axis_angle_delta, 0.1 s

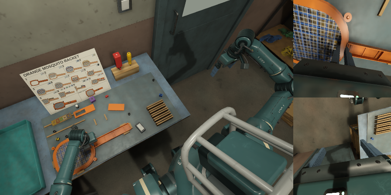R 382 -398 325, 0 0 -100, 0 100 0, 110. L 430 387 41, -1 0 -100, 0 -100 0, 14. Base. Camera 137 214 989, 38 -25 -89, -48 -87 3

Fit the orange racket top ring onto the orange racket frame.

right position: 0.0 0.0 0.0
left position: 0.0 0.0 -0.4; rotation: 0.93 -0.36 0.07 0.1; gripper: 0.0
base: 0.0 0.0 0.0
